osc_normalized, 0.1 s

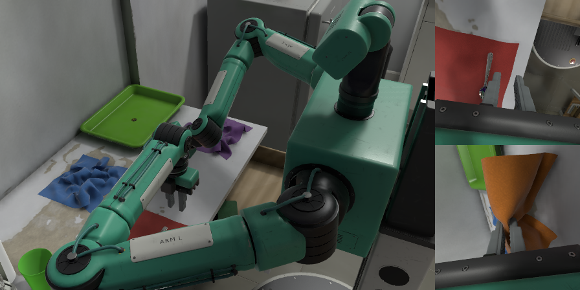R 606 -96 839, 82 -2 -57, -57 1 -82, 8. L 422 116 871, 0 0 -100, -100 0 0, 22. Base. Camera 14 796 1692, 31 -72 -62, -91 -40 1

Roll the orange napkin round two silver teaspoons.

[0.001, 0.010, 0.001, -0.001, -0.084, 0.014, 0.86, 0.002, -0.004, 0.000, 0.000, 0.000, 0.000, 0.60, 0.000, 0.000, 0.000]
